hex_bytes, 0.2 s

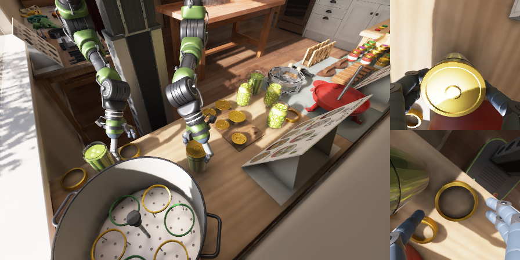R -298 582 458, 0 100 0, 21 0 98, 101, tips 0 -60 146, 12 58 147, -12 59 147. L 2 536 391, 0 100 0, 65 0 -76, 76, tips 0 46 145, 12 -47 147, -12 -47 147. Base. Camera 641, -1 73 68, 100 2 0

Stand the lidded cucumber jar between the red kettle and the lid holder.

80080080080080080032980080080080080080080080080080080080080080080082B800800800800800800800800800800800800
